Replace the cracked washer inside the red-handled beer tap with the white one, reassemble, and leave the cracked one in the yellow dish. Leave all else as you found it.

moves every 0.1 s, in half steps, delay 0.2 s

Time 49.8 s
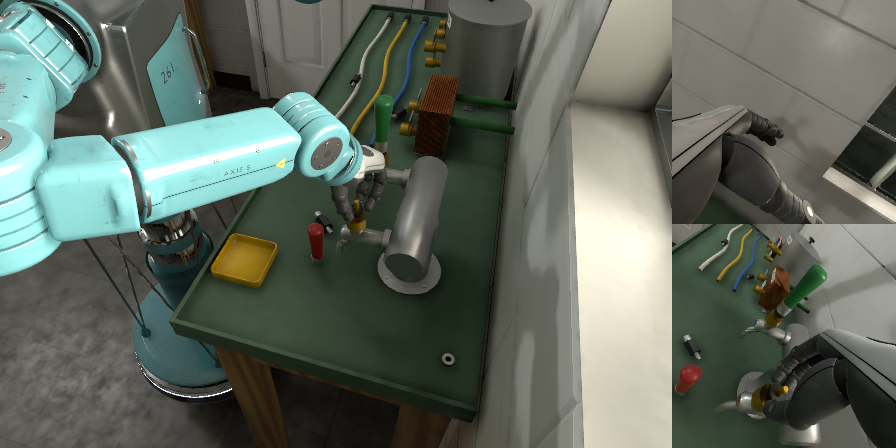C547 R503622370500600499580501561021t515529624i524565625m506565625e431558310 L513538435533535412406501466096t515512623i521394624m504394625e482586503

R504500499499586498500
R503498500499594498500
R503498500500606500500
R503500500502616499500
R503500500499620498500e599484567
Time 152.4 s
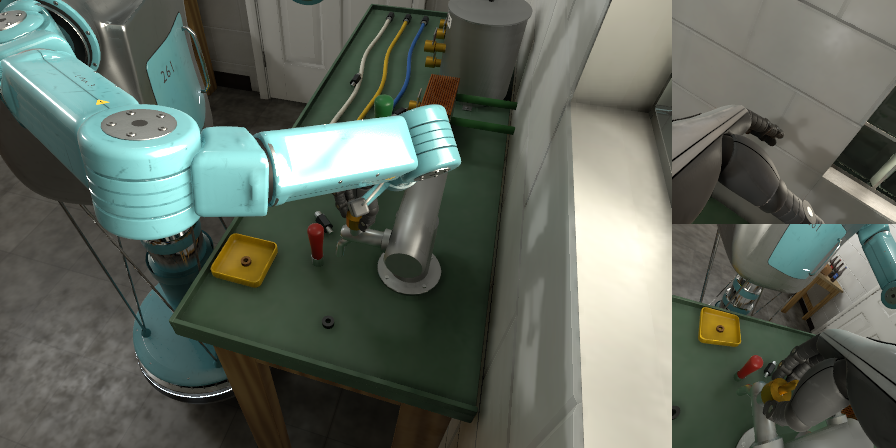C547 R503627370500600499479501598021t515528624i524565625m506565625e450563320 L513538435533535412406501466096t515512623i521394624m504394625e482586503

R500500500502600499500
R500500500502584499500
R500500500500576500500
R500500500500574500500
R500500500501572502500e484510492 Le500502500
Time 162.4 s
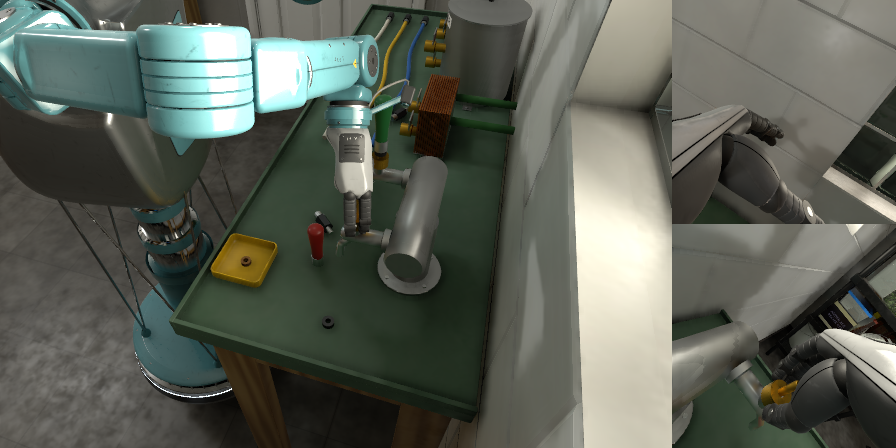C547 R504627370500600500525500403029t513524625i524568625m506569626e465551339 L513538435533535412406501466096t515512623i521394624m504394625e482586503

R498500501501384502500t501499500i500501500e431508422
R498500501501384502500t501500500e415532412
R500498500502384499500t501500500i500502500
R500500497502386499500t501500500
R500500497500398500500
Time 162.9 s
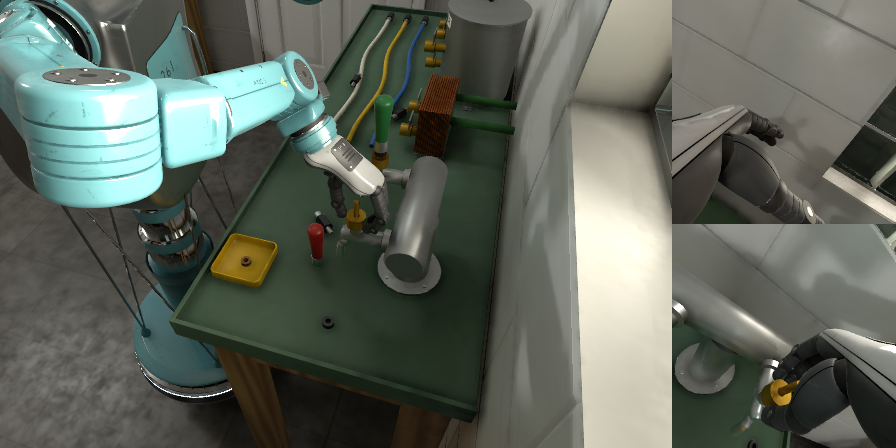C547 R503627371499600500597501477032t514523624i524570625m506571626e445555318 L513538435533535412406501466096t515512623i521394624m504394625e482586503

R502500499500410500500
R502500499500416500500m501500499
R502500499502424499500
R502500499502430499500
R503500498500432500500e504516499
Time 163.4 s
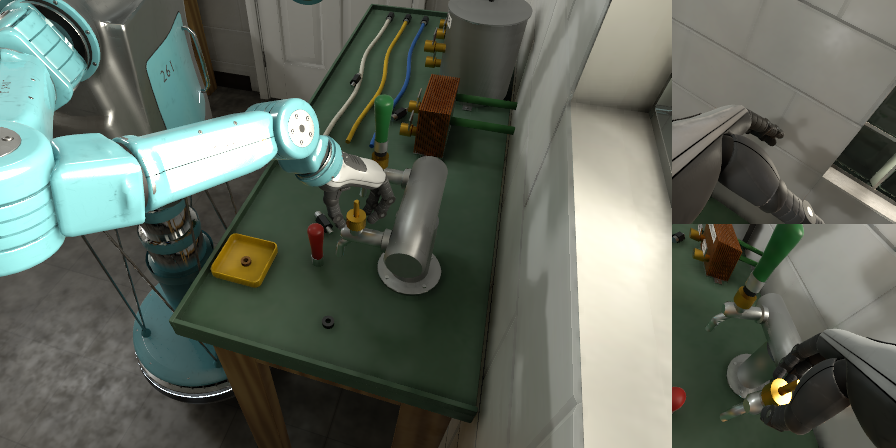C547 R503627370499600500584501554032t515523624i524570625m507570625e432558310 L513538435533535412406501466096t515512623i521394624m504394625e482586503

R502500499500428500500
R500500500500424500500
R500498503500422500500
R500500503500410500500
R498500501500394500500e571508541
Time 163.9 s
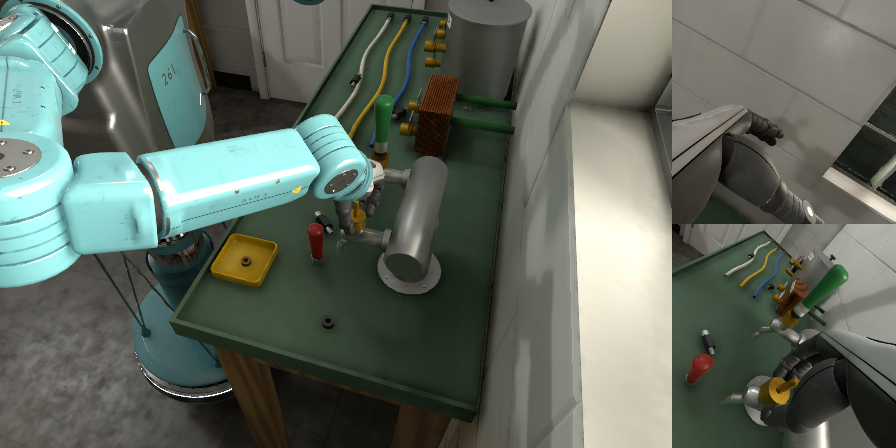C547 R503627370500600499539501592032t515523624i524570625m507570625e437562312 L513538435533535412406501465096t515512623i521394624m504394625e482586502

R501500502500384500500
R500500503500382500500
R498504501500384500500e583508572
R500502500500384500500
R500500500497384500500e561494574
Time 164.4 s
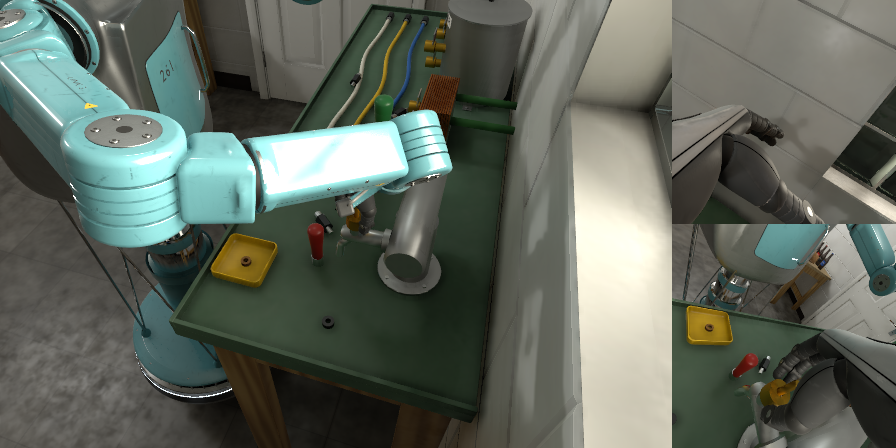C547 R503627370500600501440500580032t515523624i524570625m507570625e458565327 L513538435533535412406501465096t515512623i521394624m504394625e482586503

R500500500496384498500
R502498499497406500500
R500500497497438500500
R500502497497468500500e506490513
R502500499499488498500
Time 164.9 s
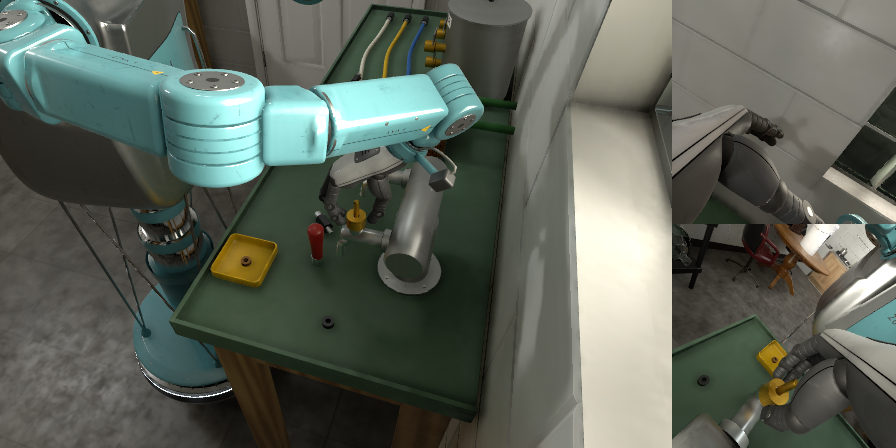C547 R503627370500600500400500501032t515523624i524570625m507570625e469564341 L513538435533535412406501465096t515512623i521394624m504394625e482586503

hold
hold
R499500498t500502500
R499500498500502500500t500506500i500494500m500496500
R500500500500504500500i500491500
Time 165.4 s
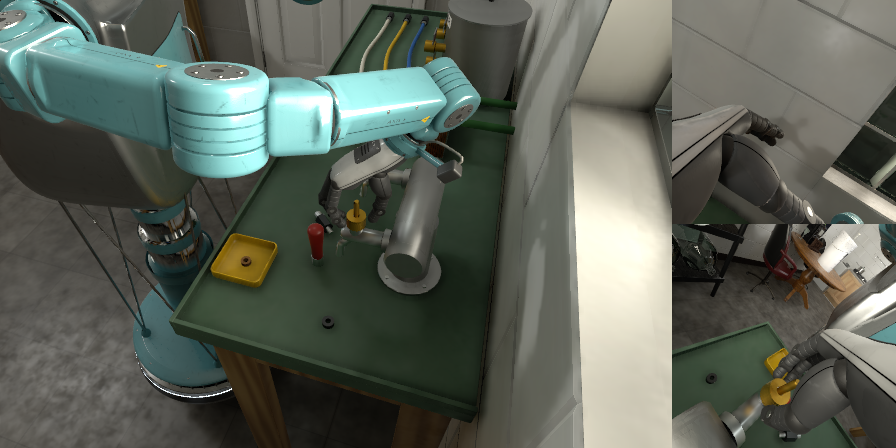C547 R503627370500600500400500499032t515523624i524570625m507570625e469563342 L513538435533535412406501465096t515512623i521394624m504394625e482586503

R500500500500506500500t500505500i500496500m500496500
R500500500500514500500t501500500i499501500m500496500
R500500500500530500500m500495501
R500502500500566500500t501505499i499497500m500499500
R500502500500600500500t501512497i499494499m499497498e465504449
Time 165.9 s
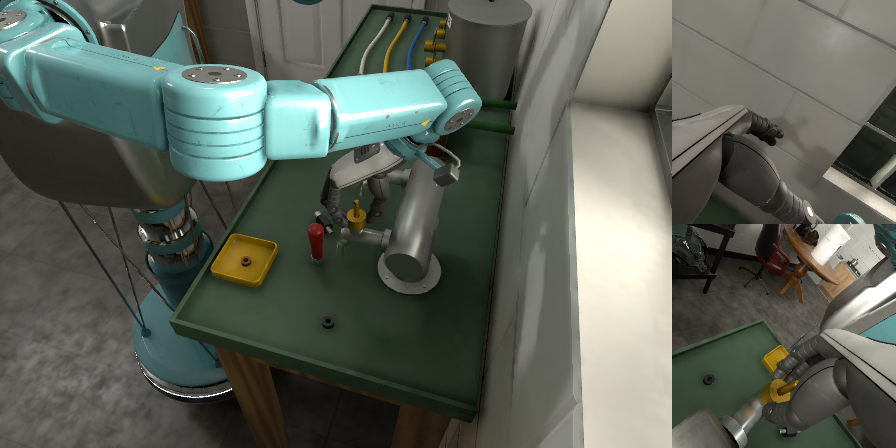C547 R503627370500600500401500511026t515526625i524567625m507566626e468564341 L513538435533535412406501465096t515512623i521394624m504394625e482586503

R500502497500616500500t501518495i499491498m499494496
R500500500500620500500t502518495i499491498m499493497e436498426
R500500500500620500500i499491497
R500500500502620499500e413494426
R500500500502618499500
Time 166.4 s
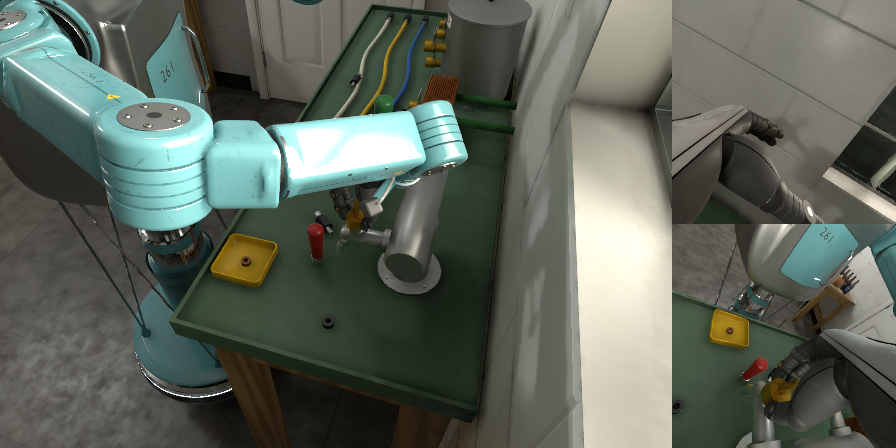C547 R503627370500600498458501591021t514529624i524565626m506565625e454564324 L513538435533535412406501466096t515512623i521394624m504394625e482586503

R500500500502612499500t503517495e419488449
R500500500502598499500
R500500500502584499500
R500500500503578500500
R501500502501574502500
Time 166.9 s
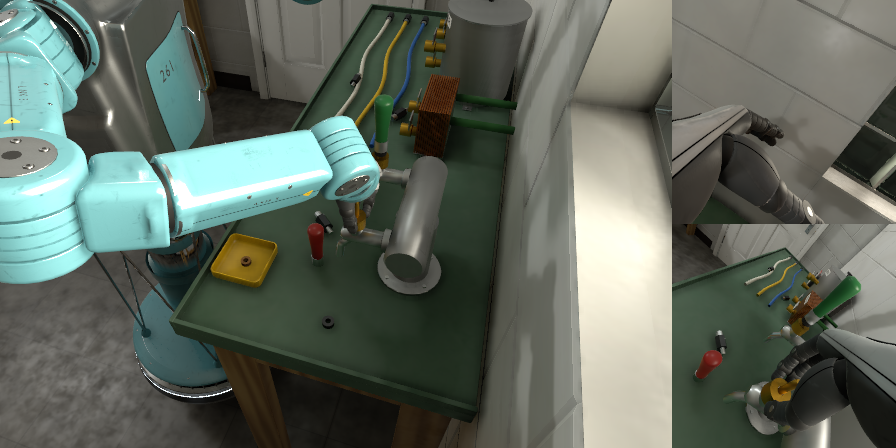C547 R503627370500600499557501582021t514529624i524565625m506565625e435561311 L513538435533535412406501466096t515512623i521394624m504394625e482586503

R501500502501572502500e484508492 Le501500502
R501500502500572500500
R500500500500574500500e504516502
R503500500500582500500
R503500500500590500500
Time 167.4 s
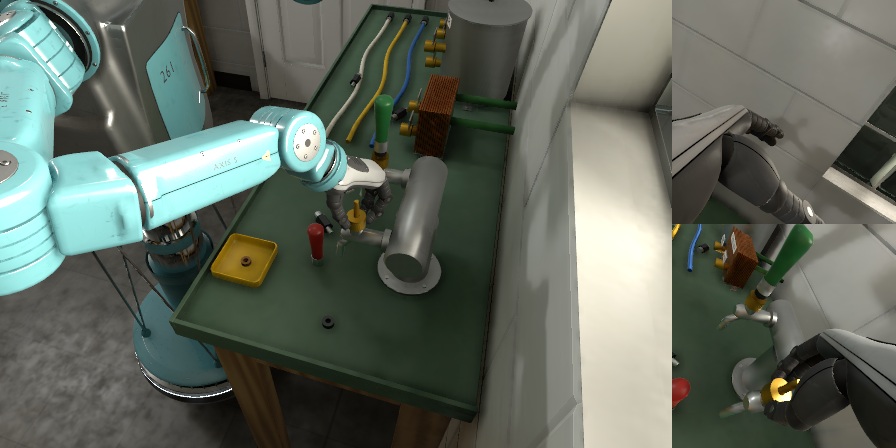C547 R503627370499600500596501529021t513529624i524565625m506565625e432563310 L513538435533535412406501465096t515512623i521394624m504394625e482586503

R503500500499602498500
R503500500499614498500e591494553
R502500499500620500500
R503500498498620501500e595496575
R502500499497622502500t505516495i498491497m500493497
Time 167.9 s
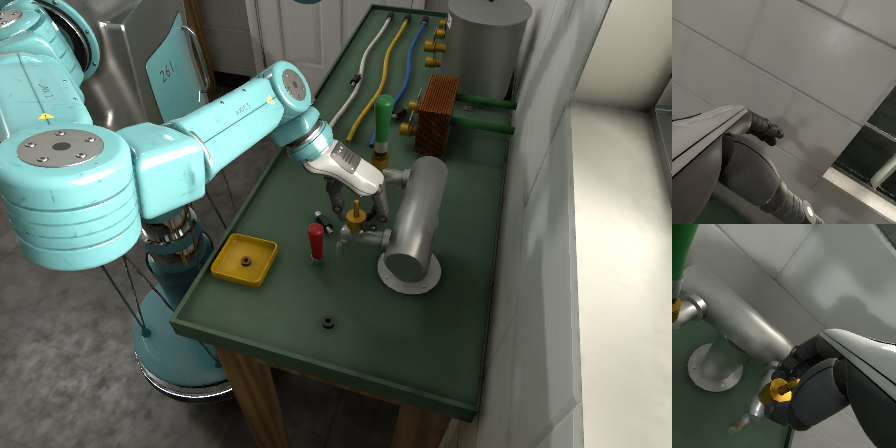C547 R503627370500600502576501435021t513529624i524565625m506565625e450563320 L513538435533535412406501465096t515512623i521394624m504394625e482586503

R502500499497622502500e575482581
R502500499498620501500e560452582
R500498500498620501500e545446576
R500498500498588501500e529466556
R500498500498540501500
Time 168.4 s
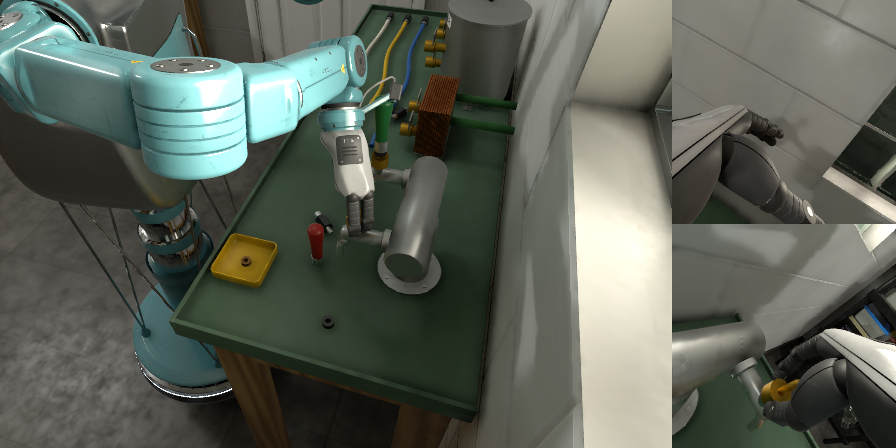C547 R503627370501600501479501402021t514528624i523565625m506565624e467556340 L513538435533535412406501465096t515512623i521394624m504394625e482586503

hold
hold
R500498500500498503500t504516496i499492498m500494498
R500498500498494501500t502507498i500496499m500497499
R500498500500486500500t500499500i500501500m500501500
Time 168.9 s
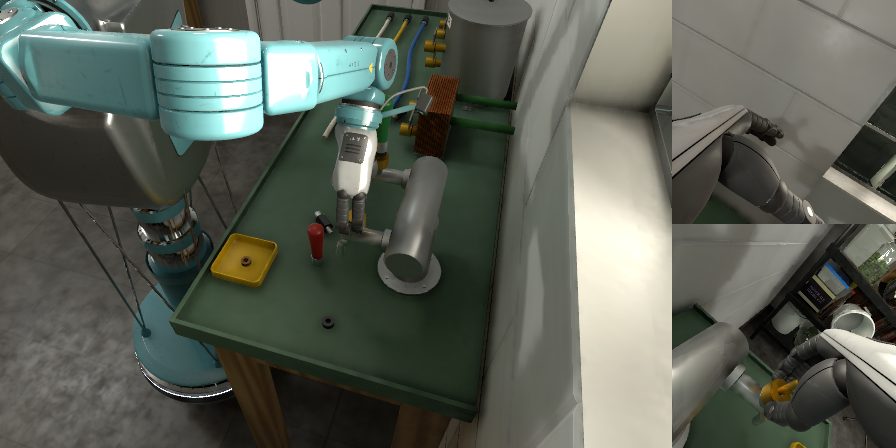C547 R503627370500600500471500404021t514528624i524565625m506565624e469554343 L513538435533535412406501465096t515512623i521394624m504394625e482586503

R502498499500472500500t500499500
R502498499500440500500t500498500i499502500m500502500
R500500500500408500500t500498500i500502500m500502500
R497500500500392500500i500503500m500503500e458484447
R497500500500388500500t500498500i500501500m500502500
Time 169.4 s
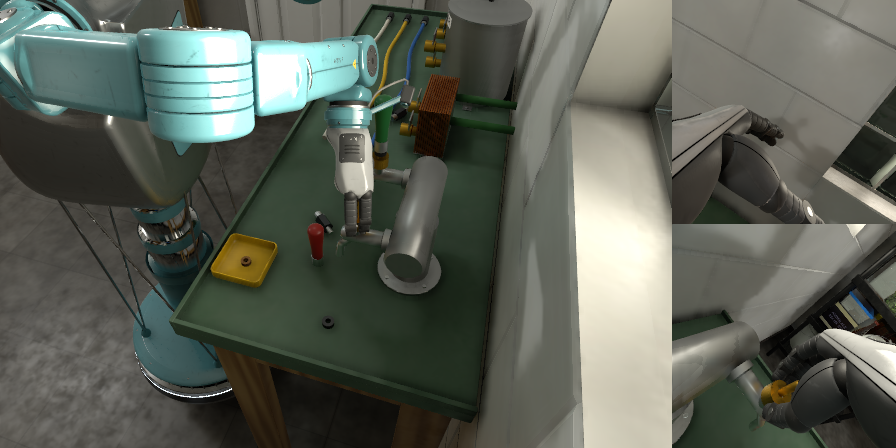C547 R504627370500600500525500403027t514525624i523567625m506568625e465552338 L513538435533535412406501466096t515512623i521394624m504394625e482586503

R500500500501388502500t500499500m500501500
R500500500501390502500t500499500
R500500500500390500500i500501500m500501500e410540419 Le500502500
R499500498500394500500t501499500i500502500
R500500497500420497500
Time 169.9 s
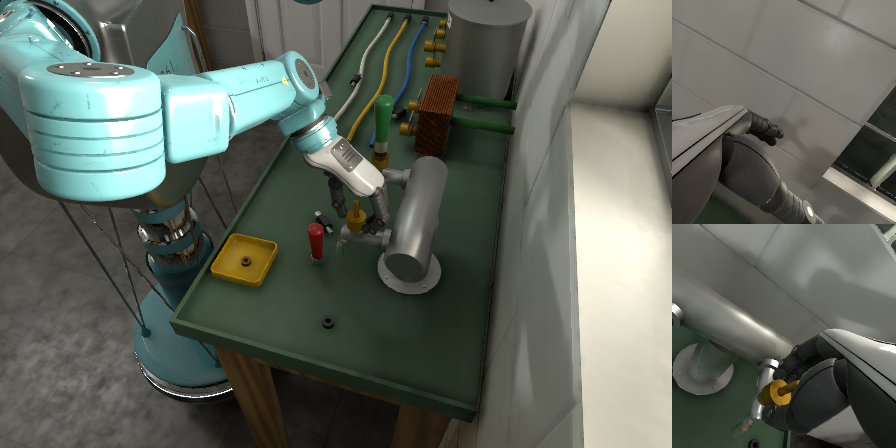C547 R503627371499600500593501463030t514524624i523568625m506569625e447555319 L513538435533535412406501466096t515512623i521394624m504394625e482586503

R502498499500450497500
R502500499500476500500
hold
hold
hold
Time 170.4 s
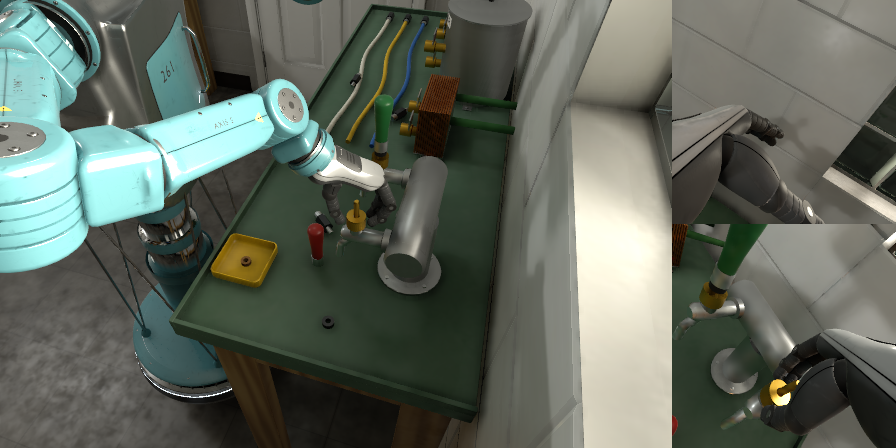C547 R503627370500600500600500505032t515523624i523570625m506570625e436558312 L513538435533535412406501465096t515512623i521394624m504394625e482586503

Rt500503500i500499500m500498500
R500502500501502502500t500505500i500493500m500496500
R500502500500504500500i500491500
R500500500500506500500t500504500i500497500m500496500
R500500500500514500500t500499500i500502500m500496500
R500500500500530500500m500496500
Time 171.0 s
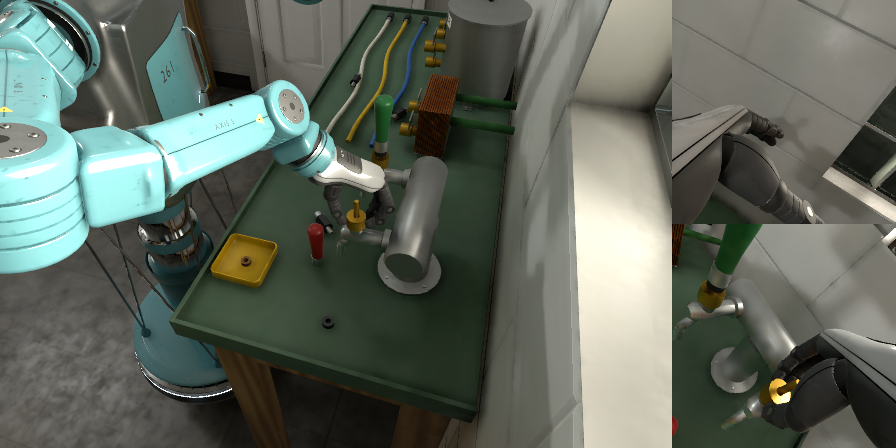C547 R503627370500600500600500502025t515526625i524565626m506566625e437558312 L513538435533535412406501465096t515512623i521394624m504394625e482586503

R500500500500562500500t501505499i500496500m500499500e549488530
R501500502500592500500t501511498i500493499m500497499
R501500502500608500500t502515496i499491498m500496497
R501500502500612500500t503516496m500494497e587494574
R501500502500612500500t506517496i498493498m500493497
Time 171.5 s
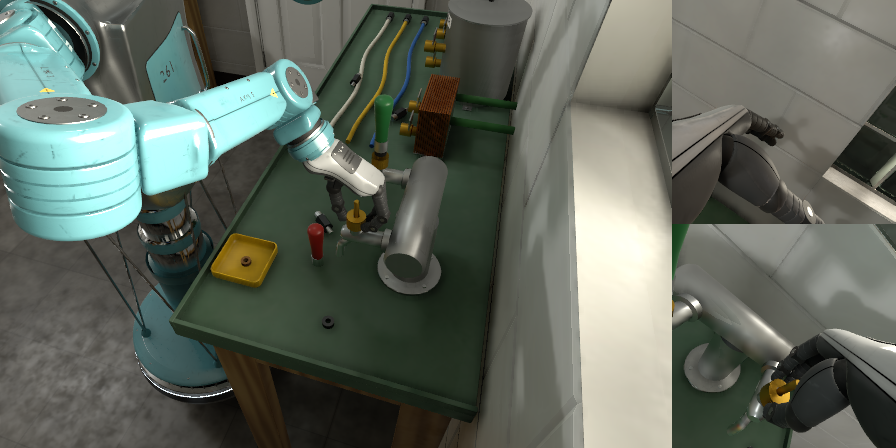C547 R503627370500600501582501442022t511527624i524564625m506564625e451557322 L513538435533535412406501465096t515512623i521394624m504394625e482586503

R501498502498612501500t508516496m500494498e566504573
R501500502498612501500t510516496i498493498e555500569
R500500500498606501500t510516496e543486563
R501498502499580498500e526480546
R503498500500552500500t513515496i498491497
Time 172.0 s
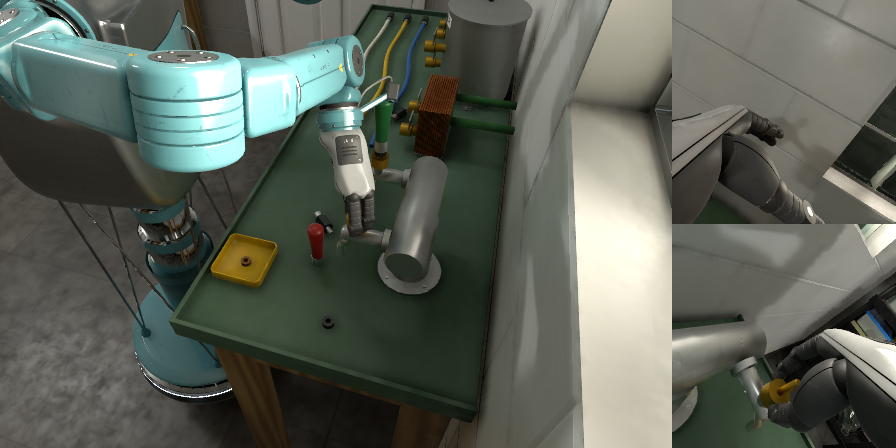C547 R503627370500600500487500401019t508530623i524565625m506563624e467556340 L513538435533535412406501465096t515512623i521394624m504394625e482586503

R506498501500526500500
Rt515514496i498490497
R509498498500502497500
hold
hold
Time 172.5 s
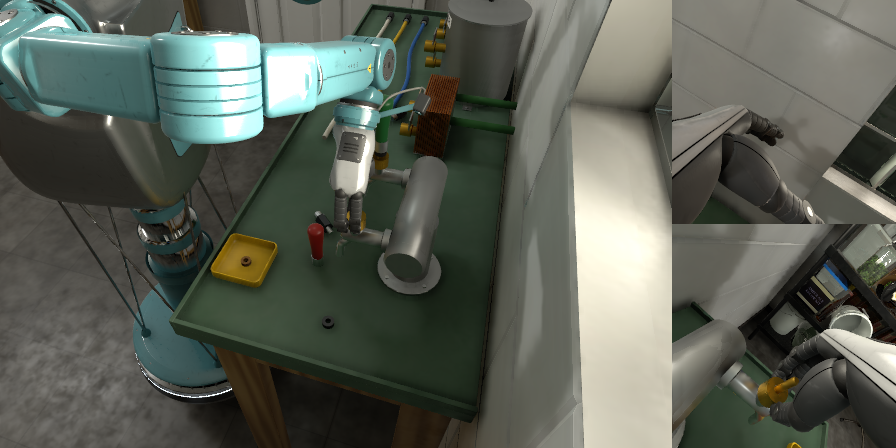C547 R502627370500600500471500404017t508531623i524565625m506561624e469555343 L513538435533535412406501465096t515512623i521394624m504394625e482586503

R502500499500500500500
hold
R504500499
Rt514513496i498488496m499499499
R500500500500500500500
hold
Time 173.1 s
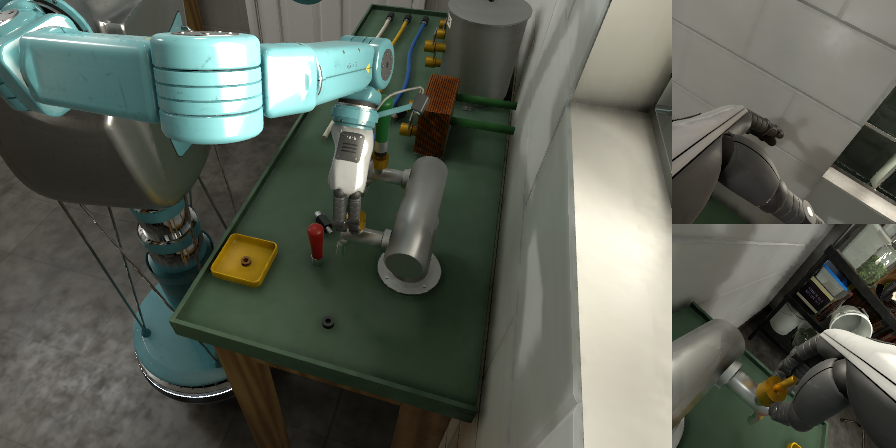C547 R502627371500600499471499404016t509531623i524565625m506560623e469555343 L513538435533535412406501465096t515512623i521394624m504394625e482586503

hold
hold
R506500498
hold
hold
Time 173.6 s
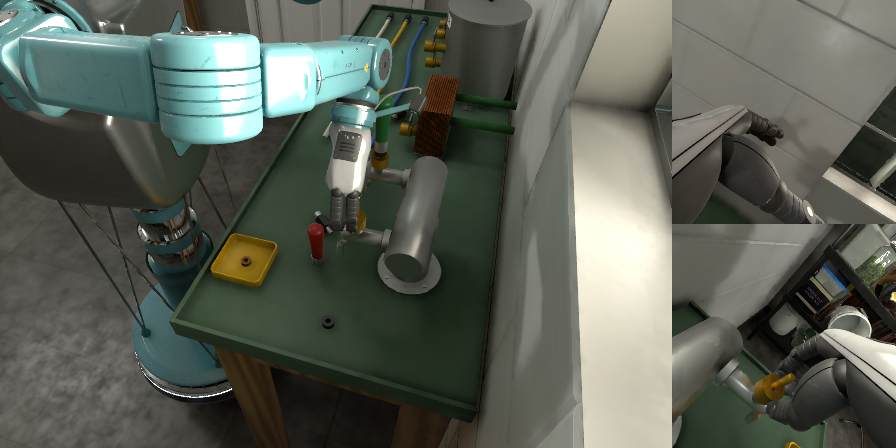C547 R501627371499600499471499404016t513531623i523565625m505559622e469555343 L513538435533535412406501465096t515512623i521394624m504394625e482586503

R509500498t507508498i499492498
R515498496t502502500i500498500
R518498496503502498500t500499500i500501500m500501500e500490503
R515498496t502499500i500501500m500502500e500490503
Rt503499500i500502500m500502500e500492503
Rt502499500i500502500m500502500
Rt503494500i500506500m500507501
